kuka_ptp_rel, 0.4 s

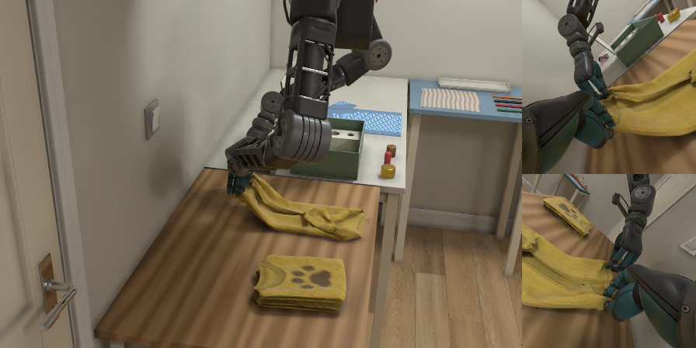R joints -31 18 -23 106 44 -40 -78, 237 -69 98, 21 8 -97, 23 97 12, 0, tips 17 50 120, 25 57 126, 4 56 125, -13 51 122. L joints -4 42 -58 105 41 -24 -46, 241 64 99, 20 -10 -97, -11 99 -12, 0, tips 14 -47 121, 23 -56 126, 3 -56 125, -12 -50 122. Torso joints 633. Base. Camera -73 1683 965, 14 -89 -44, -99 -16 2

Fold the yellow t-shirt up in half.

R: PTP_REL {A1 -10.57, A2 1.97, A3 -0.18, A4 9.25, A5 -5.41, A6 6.45, A7 -1.19}
R: GRIP(0.2)
R: SET_index({index_x -0.1, index_y -1.3, index_z -0.5})
L: PTP_REL {A1 -13.81, A2 2.43, A3 7.20, A4 10.17, A5 -15.09, A6 1.14, A7 4.41}
